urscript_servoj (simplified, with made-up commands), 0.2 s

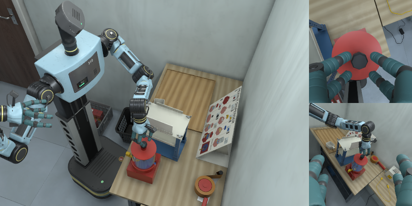R joints 15 56 69 124 -46 111 -112, 247 -333 622, 52 75 -41, 85 -41 33, 112, tips 19 -66 131, 19 66 131, -19 66 131, -19 -66 131. L joints 64 -2 -56 77 46 -102 146, 519 -69 317, 20 -12 -97, -10 -99 11, 29, tips 19 23 131, 19 -22 131, -19 -23 131, -19 23 131. Torso joints 903. Base. Camera 938 -624 1480, -34 52 -78, 83 56 2
right: servoj([0.2683, 0.9839, 1.2033, 2.1614, -0.8055, 1.9431, -1.9493])
right: rq_move(0)
right: set_thumb([0.019, -0.066, 0.131])
right: set_index([0.019, 0.066, 0.131])
right: set_middle([-0.019, 0.066, 0.131])
right: set_ring([-0.019, -0.066, 0.131])
left: servoj([1.1094, -0.0353, -0.9715, 1.3490, 0.7989, -1.7812, 2.5430])
left: rq_move(190)
left: set_thumb([0.019, 0.023, 0.131])
left: set_index([0.019, -0.022, 0.131])
left: set_middle([-0.019, -0.023, 0.131])
left: set_ring([-0.019, 0.023, 0.131])
set_torso([0.903])
set_base([0.000, 0.000, 0.0000])

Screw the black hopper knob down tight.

right: servoj([0.2690, 0.9861, 1.2024, 2.1593, -0.8048, 1.9422, -1.9495])
left: servoj([1.1566, -0.1167, -0.9503, 1.1771, 0.8233, -1.8387, 2.6644])
left: rq_move(187)
left: set_index([0.019, -0.023, 0.130])
set_base([0.000, 0.000, 0.0001])
